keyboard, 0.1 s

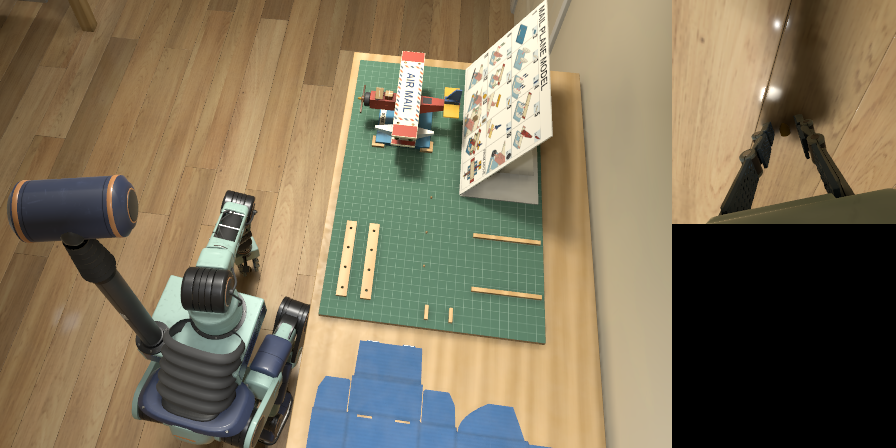R -354 2152 1043, -1 100 0, -91 0 -42, 36. Base. Camera 2176, -1 87 50, 100 1 0

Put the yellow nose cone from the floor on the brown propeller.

> x26
